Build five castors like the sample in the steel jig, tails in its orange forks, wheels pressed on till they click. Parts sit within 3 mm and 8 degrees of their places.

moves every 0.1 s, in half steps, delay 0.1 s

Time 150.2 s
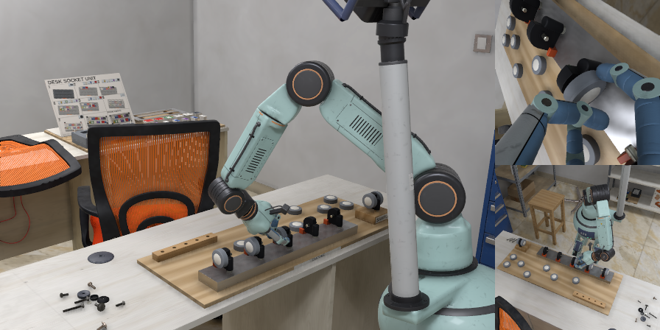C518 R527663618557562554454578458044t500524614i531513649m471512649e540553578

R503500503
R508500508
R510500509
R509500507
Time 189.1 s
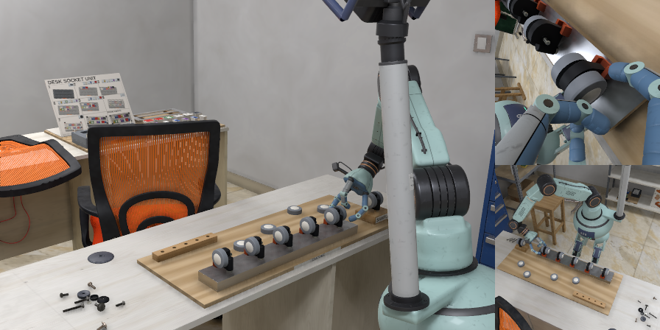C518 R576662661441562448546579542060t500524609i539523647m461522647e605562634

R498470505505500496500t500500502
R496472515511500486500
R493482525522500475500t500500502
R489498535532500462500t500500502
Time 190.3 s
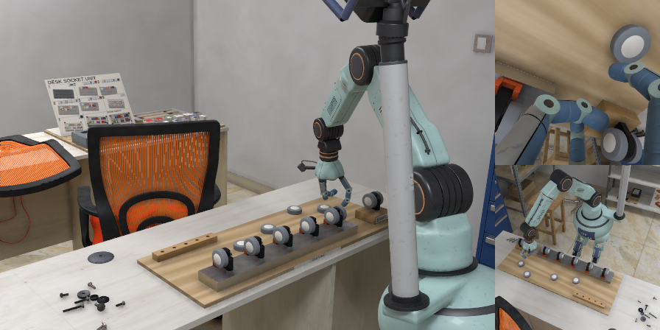C518 R572666687514598511574482565060t500524613i539523647m461522647e582548618

R481536561541498458500
R488524542530498469500t500500501
R491516526520500480500
R498508512510500489500t500500502
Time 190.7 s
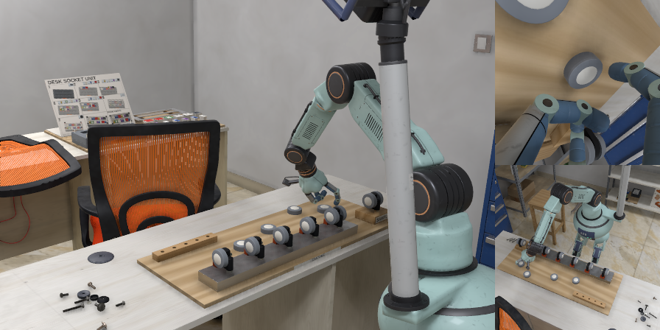C518 R568673701542582538562443554060t500524612i539523647m461522647e569562622

hold
R500502500502500499500
hold
Rt500500498
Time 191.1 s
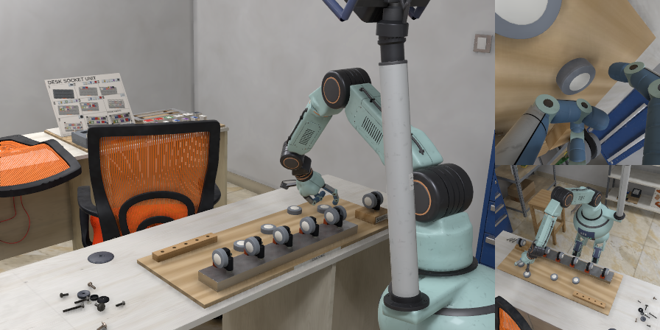C518 R568674702545580540560440552060t500524614i539523647m461522647e568563623

R500506500
R500516500t500500498
R500526500
R500530500
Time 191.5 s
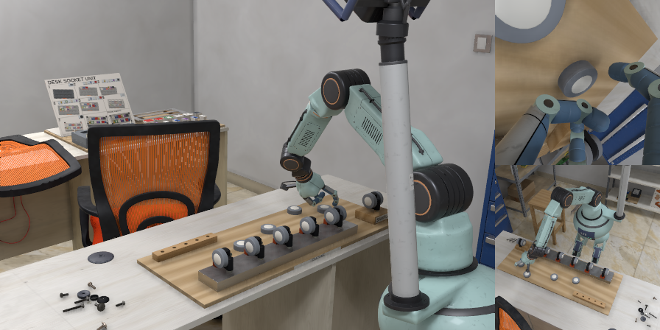C518 R568676702545580540560439552060t500524612i539523647m461522647e568565624

R500524500t500500501
R500516500
Rt500500502
hold
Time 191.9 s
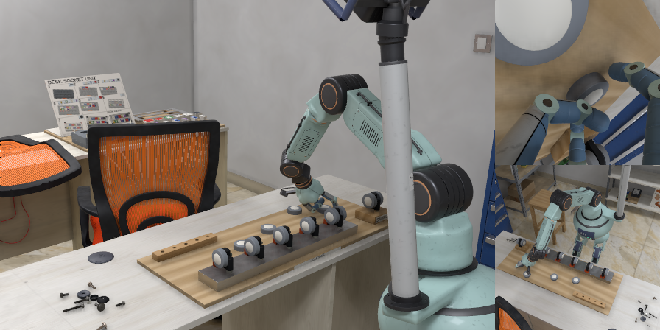C518 R568681702545580540560439552060t500524612i539523647m461522647e567568625

Rt500499502
hold
Rt500500498i491494500m510495500
Ri487492501m513493501
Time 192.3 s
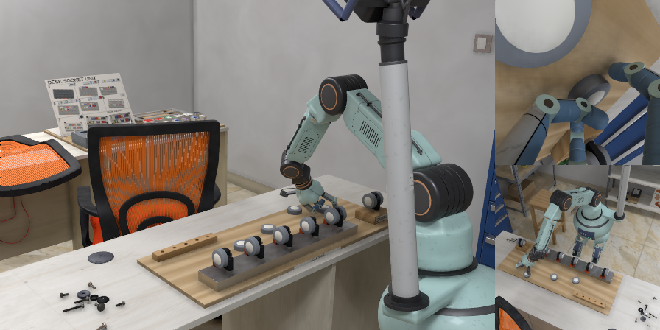C518 R568681702545580540560439552060t500524615i539523647m461522647e567568625

Ri487492501m513493501
Ri486492499m513493499
Ri484492497m515492498
Rt500500501i484492497m516493497
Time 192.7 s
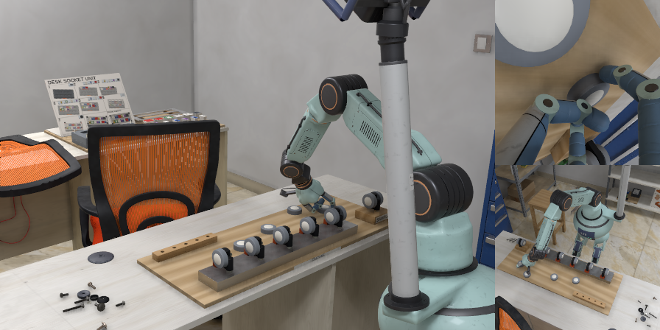C518 R568680702545580541560439552046t500524612i531517649m469517648e567568625

hold
Rt500500502i484494496
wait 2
R500498500
R499490498498500501500
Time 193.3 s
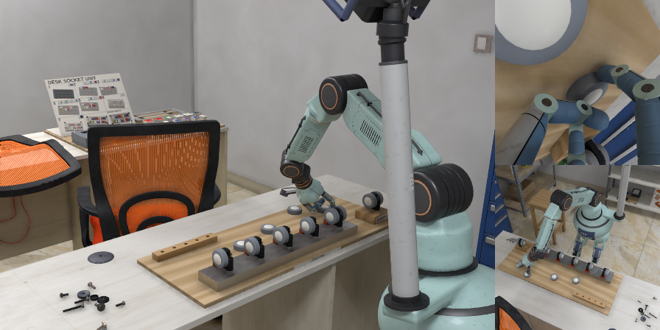C518 R568680702545579541560439552045t500524614i530515650m470515649e567567625

R499472492495500504500
R498452486491500510500
R498432475484500518500
R497420462477500523500
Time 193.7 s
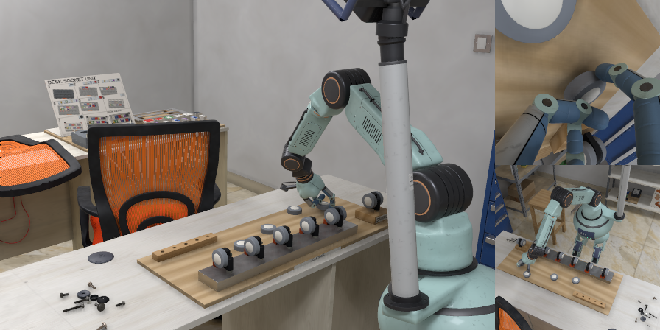C518 R567674701542582538562443554043t500524614i530513649m470512649e569562622

R494412452472500530500
R494412446467500534500
R494426441465500539500
R495444433460500544500
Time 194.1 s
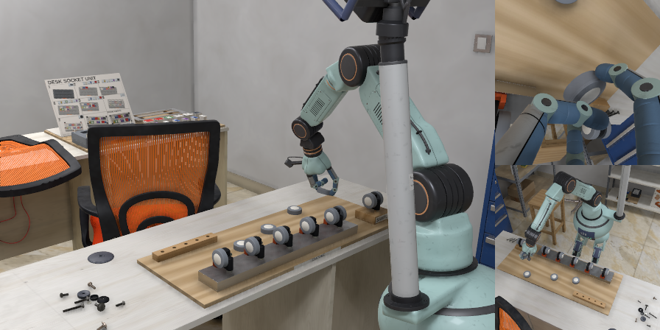C518 R566656690523595521571469563043t500524614i530513649m470512649e578545613

R493466424454500549500
R490484417450500555500
R489496415449500557500
R489502411447500558500
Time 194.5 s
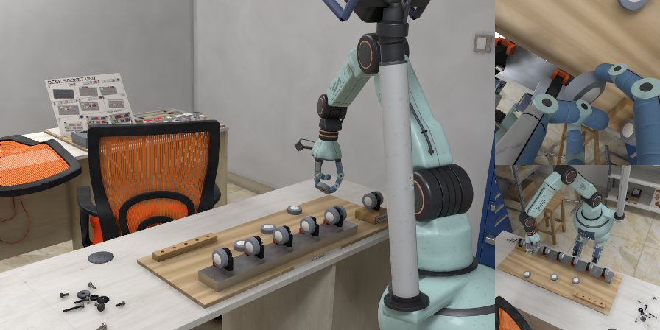C518 R563648673488599490573516566043t500524614i530513649m470512649e588538610

R491506414449500557500
R490512422451500554500
R492524436460500544500
R494534452471500532500
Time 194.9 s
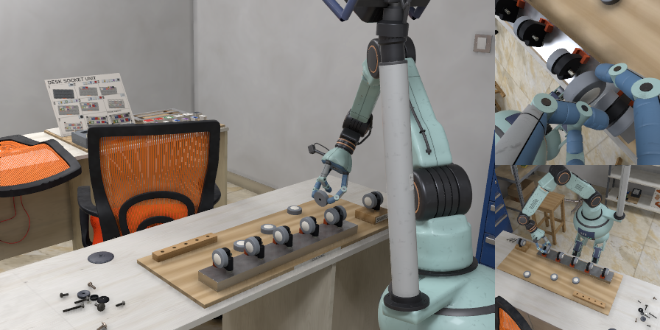C518 R560649653451576457556565551043t500524614i530513649m470512649e594543617

R497542473484500518500
R499544487492500508500
R500534496
R500522500
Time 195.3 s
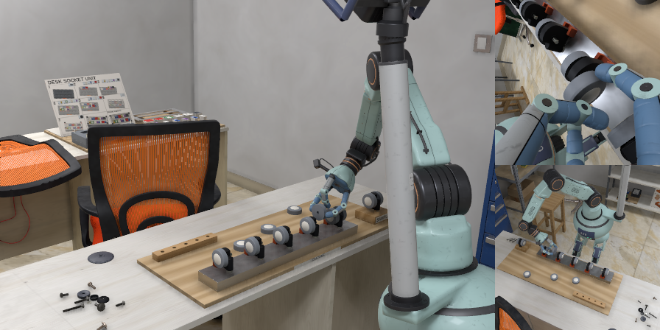C518 R559657646441561447544580541043t500524614i530513649m470512649e596552625

R500510500
hold
hold
hold
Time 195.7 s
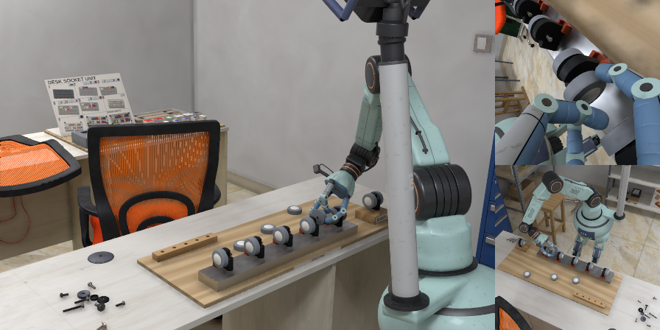C518 R559660646440560447544580541043t500524614i530513649m470512649e596553627

R499508498
R498516496502502499500
R498514496503502497500
R498510495
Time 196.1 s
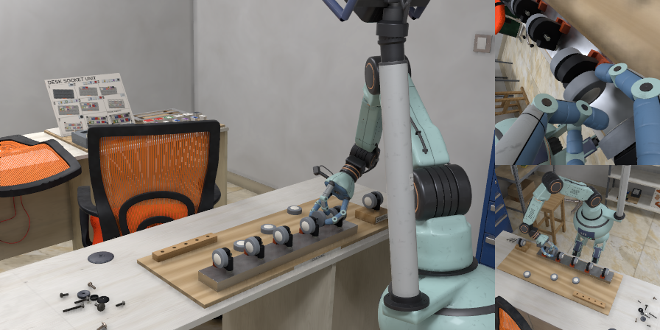C518 R559661646440561448545579541043t500524614i530513649m470512649e595554627

R495504493
R493502494
R493500494
R493500494
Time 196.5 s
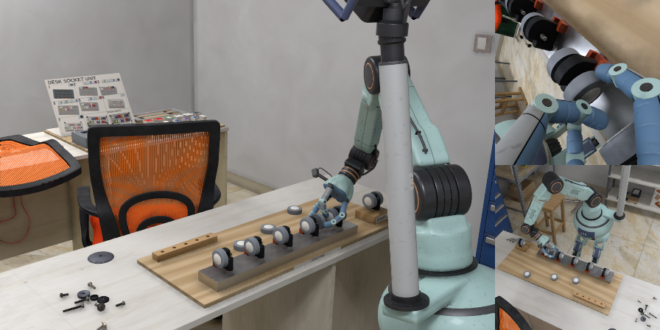C518 R558663645441562448546579542043t500524614i530513649m470512649e595554627

hold
R497500499
hold
hold
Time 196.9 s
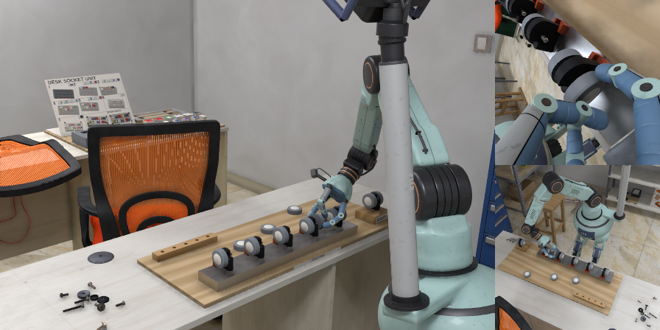C518 R557663644441562448546578542043t500524614i530512649m470512649e594553626

R496500495
R492500492
R490500491
R491500493
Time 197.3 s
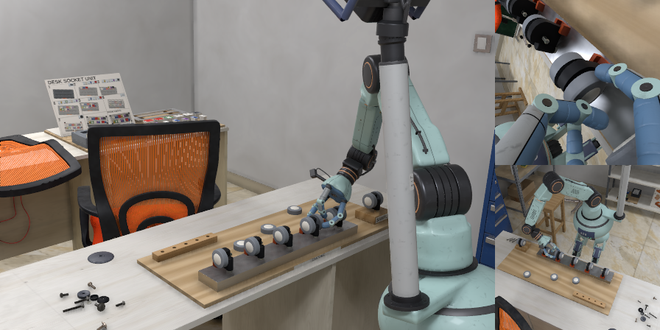C518 R556663643441562448546578542043t500524614i530512649m470512649e594553626

R493500494
R493502494
R497502499
R503502503500500500500
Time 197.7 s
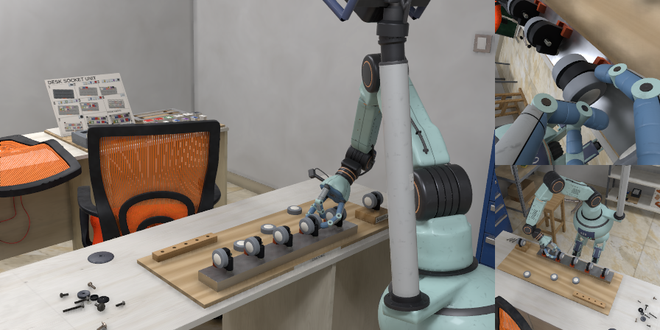C518 R555662642441562449546578542043t500524614i529512649m470511649e593552625

R506504504
R507502506
hold
R498500501
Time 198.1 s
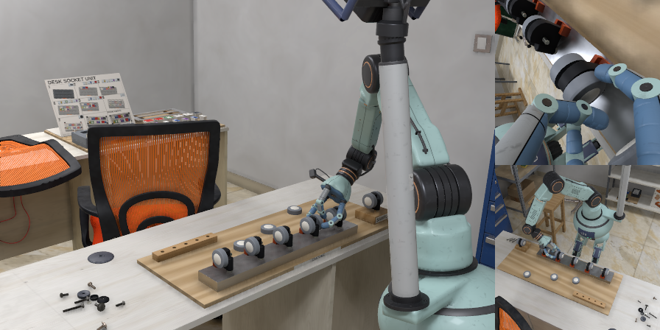C518 R556663643441562449546578542043t500524614i530512649m470511649e594553626

R497500499
hold
hold
hold
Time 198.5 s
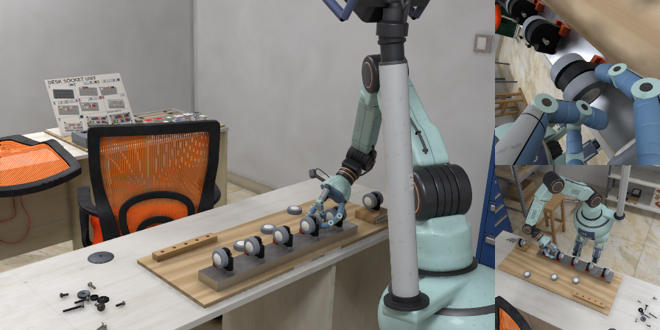C518 R556663643441562449546578542043t500524614i530512649m470511649e593553626

Ri508505500m492505500
Ri516509500m484509500
Ri516509500m484509500
Ri512508499m488508499
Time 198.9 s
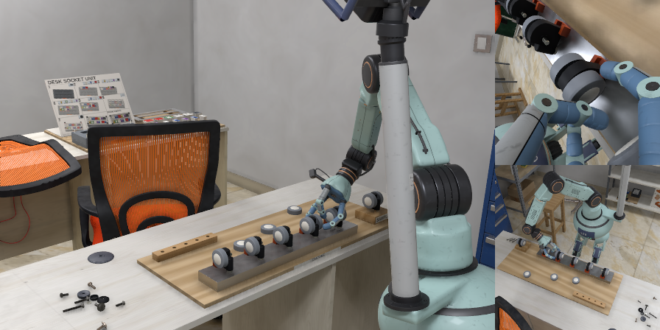C518 R556663643441562449546578542056t500524614i538517649m461516649e593553626

Ri501503498m500504498
Ri496501498m505502498
Ri494500498
Rt500500499m503500499
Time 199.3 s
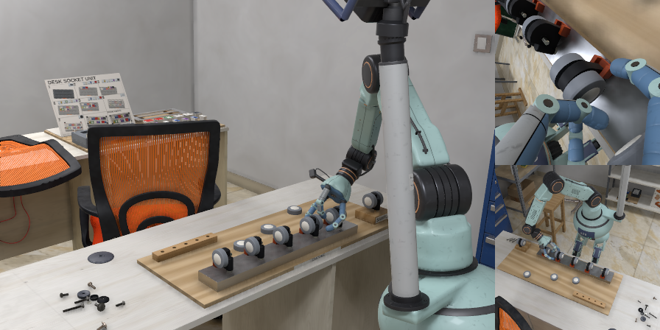C518 R556663643441562449546578542063t500524614i542522648m458522647e593553626

Rt500500496m502500499
hold
Rt500500497m501501500
hold
R500498500
R500494500
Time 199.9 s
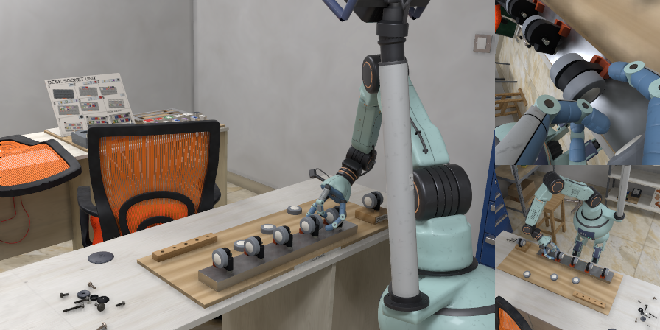C518 R556663643441562449546578542060t500524610i539522647m461523647e593553626

R500486500
R499474503502500499500
R497464508505500496500t500500501
R493462525513500485500
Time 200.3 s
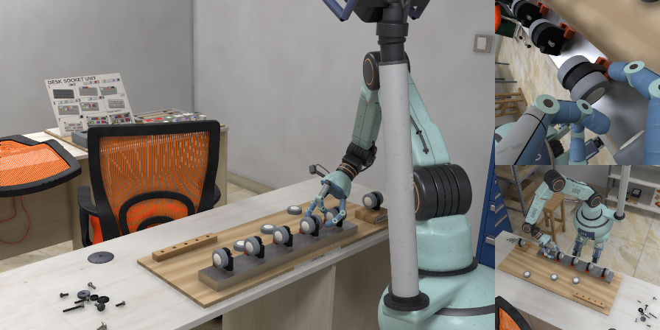C518 R556658644441563449547578542060t500524610i539522647m461523647e594551624

R488466542523500473500t500500502
R481476561534500459500
R475486578544500450500t500500502
R471490589550500443500t500500502
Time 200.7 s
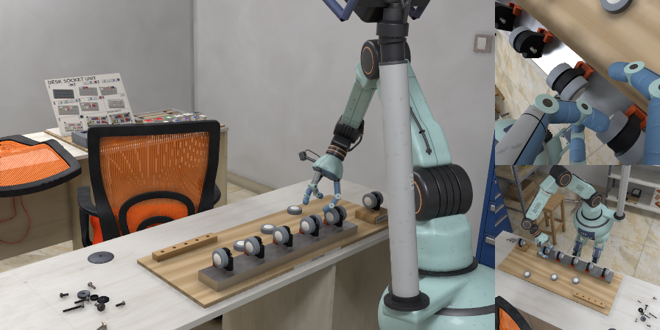C518 R553653655459584464563554556060t500524612i539522647m461523647e590542615

R470494592552500440500t500500502
R469500590551500443500
R470508587550500445500
R473524579546498450500t500500498
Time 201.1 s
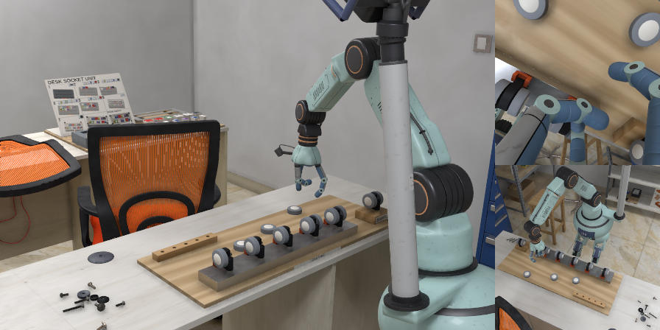C518 R548653678505600504575494566060t500524614i539522647m461523647e577543610

R476540569542498456500
R479558557536500462500
R483570551533500466500
R488568542527500471500
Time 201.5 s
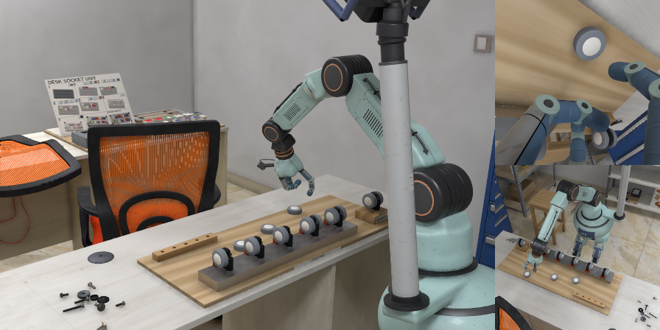C518 R544662691530592527569460560060t500524612i539522647m461523647e567553614

R488562533522500475500
R493546523516498482500t500500501
R497530514510498489500
R501516506t500500502
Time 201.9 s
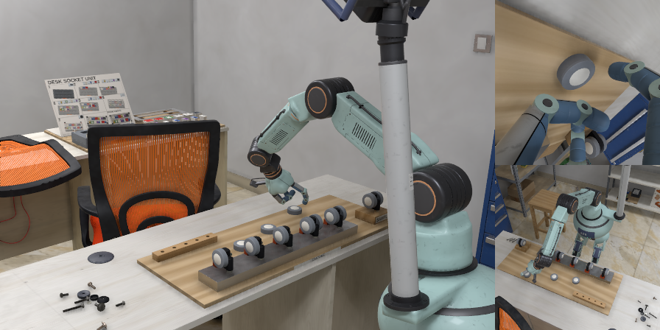C518 R542672698544581539561441553060t500524613i539522647m461523647e557569619

hold
hold
Rt500500498
Rt500500497
R500508500
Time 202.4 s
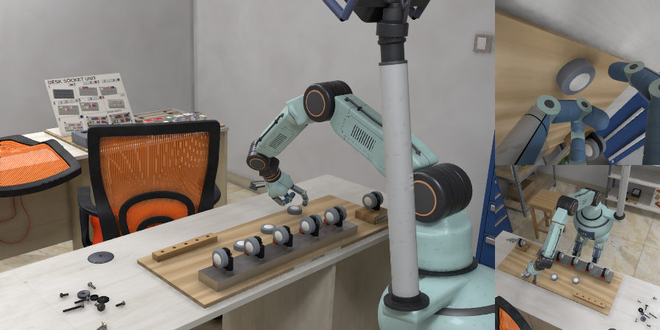C518 R542674698545580540560440553060t500524614i539522647m461523647e556571619

R500516500
R500524500
R500530500t500500501
R500526500
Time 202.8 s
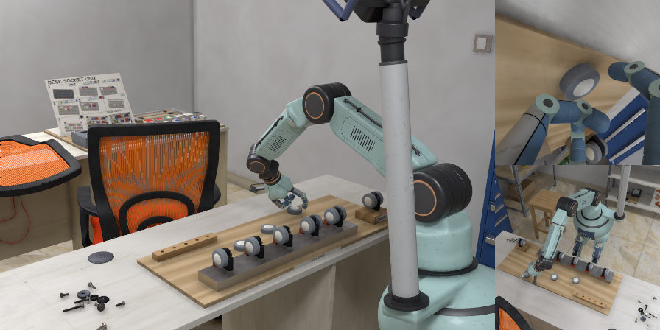C518 R542677698545580540560440553060t500524611i539522647m461523647e556573620

R500516500t500500502
Rt500499502
hold
hold
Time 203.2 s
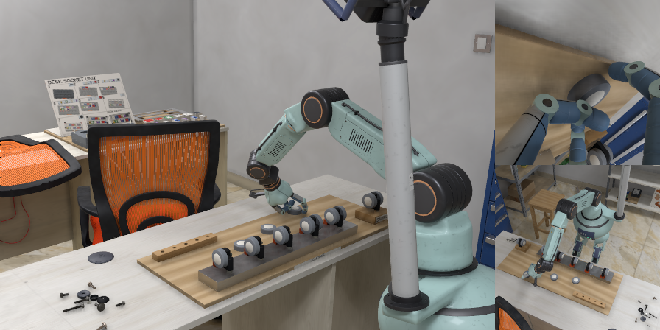C518 R542681698545580540560440553060t500524613i539522647m461523647e555576621

Rt500500498
Ri490495500m509494500
Ri487493501m513492501
Ri487493501m513492501
Ri487492499m513493499
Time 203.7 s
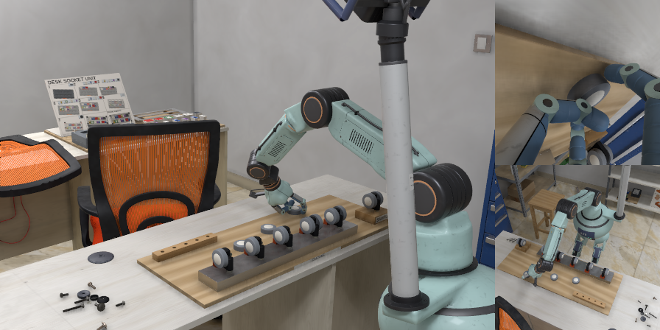C518 R542681698545580540560440553050t500524612i532519647m467519647e555576621

Rt500500501i485492499m516492498
Ri484492498m516492497
Rt500500502i484493497m516494497
R499506498500500500500t500500502
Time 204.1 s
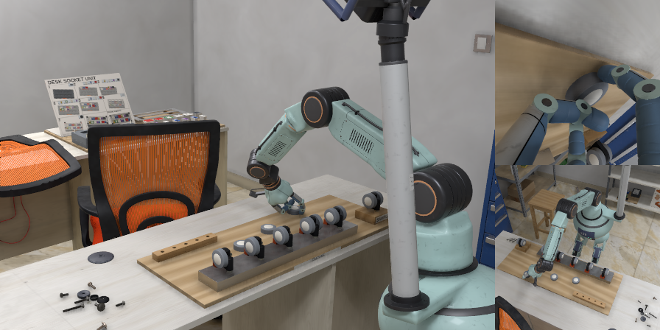C518 R542680698545580540560440553044t500524613i530515650m470515649e555575621

hold
hold
R500500500
R499492498
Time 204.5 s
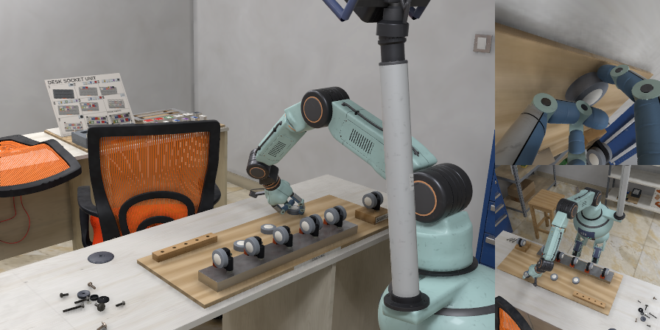C518 R542680698545579541560439552044t500524615i530515650m471515650e555575621

R499474492495500504500
R500456485492500508500
R501440473487500515500
R500428461481500521500
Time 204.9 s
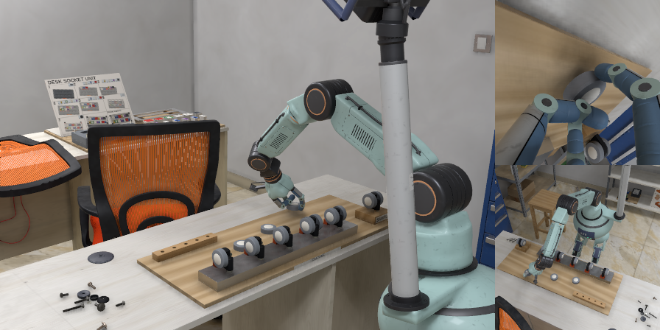C518 R542673696541583537562444555042t500524615i530512650m471512649e557570619

R500422450476500526500
R499420442473500527500
R500424435470500531500
R500436430465500535500
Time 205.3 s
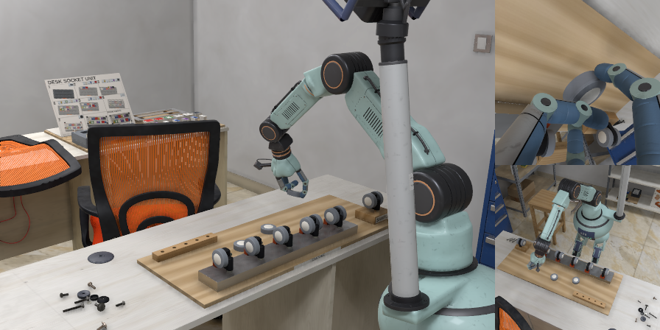C518 R541657684523595522571468563042t500524615i530512650m471512649e566551612

R501454423461502541500
R500472415458500544500
R500486404455500548500
R499496402454500549500
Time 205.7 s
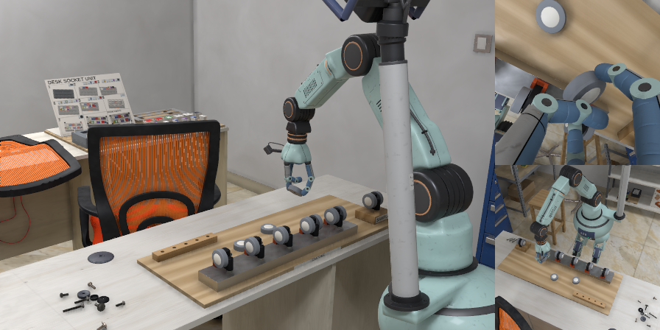C518 R540648665493600495574509567042t500524615i530512650m471512649e577539605

R498500400451500552500
R498504400451500554500
R499508407456500550500
R499512413459500546500
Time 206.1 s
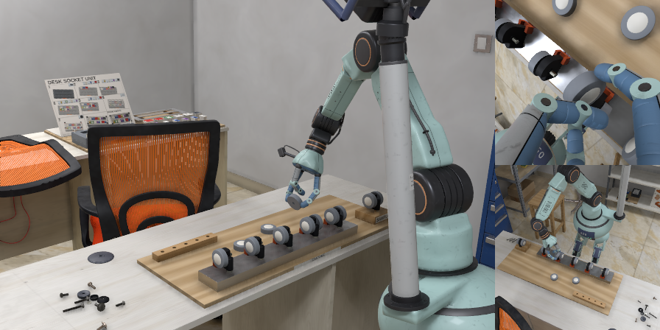C518 R539648642458583463561556556042t500524615i530512650m471512649e584536606

R499524433468500536500
R500534454478500525500
R500542474487498515500
R499542487
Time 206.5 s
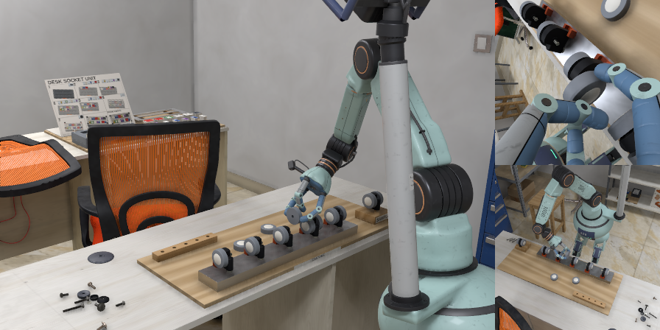C518 R538653629441562448545578543042t500524615i530512650m471512649e585542613

R500532496496500502500
R499520498
R500510500
hold
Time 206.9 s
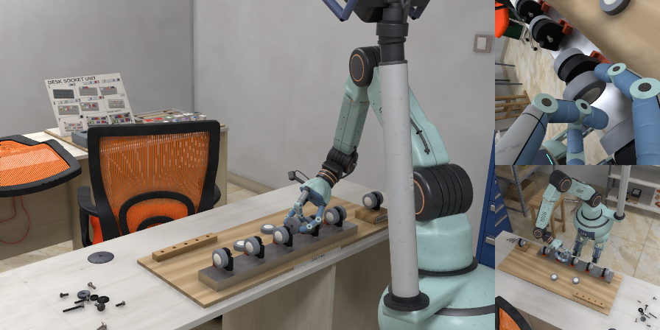C518 R538660628440560446544580541042t500524615i530512650m471512649e584548618

hold
R499508498502502499500
R498516495502504499500
R498516495502504499500
